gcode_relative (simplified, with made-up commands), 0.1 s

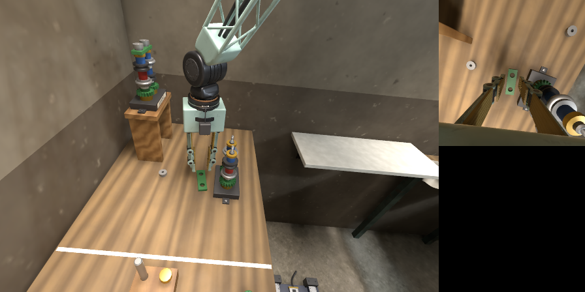R 777 255 70, 0 0 -100, -30 -96 0, 42. Base. Camera 301 462 566, 68 -39 -62, -44 -89 8

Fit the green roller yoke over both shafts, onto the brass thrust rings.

G91 G1 X0.1 Y0.1 Z-11.6
